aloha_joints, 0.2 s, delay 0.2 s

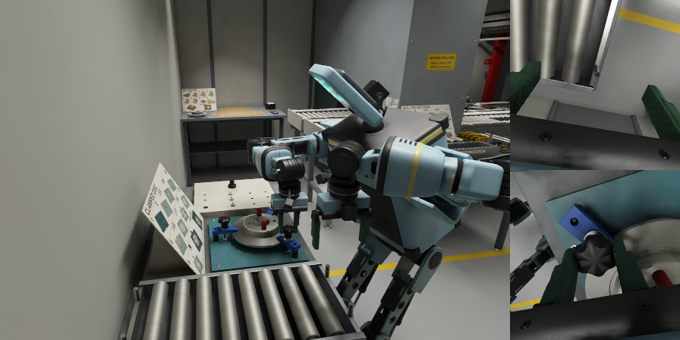R joints 113 12 -84 101 89 -96 -164, 426 12 84, 0 0 -100, 96 -30 0, 37. L joints 151 55 -111 113 -68 92 -50, 438 279 199, 0 0 -100, -97 23 0, 110. Torso joints 426. Base. Camera 886 806 622, -37 -86 -34, -92 40 -1
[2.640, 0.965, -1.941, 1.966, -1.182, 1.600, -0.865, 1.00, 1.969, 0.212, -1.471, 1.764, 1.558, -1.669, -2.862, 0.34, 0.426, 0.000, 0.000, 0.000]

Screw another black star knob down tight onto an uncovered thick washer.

[2.637, 0.964, -1.943, 1.964, -1.184, 1.598, -0.866, 1.00, 1.961, 0.213, -1.482, 1.764, 1.549, -1.657, -2.763, 0.22, 0.427, 0.000, 0.000, 0.000]
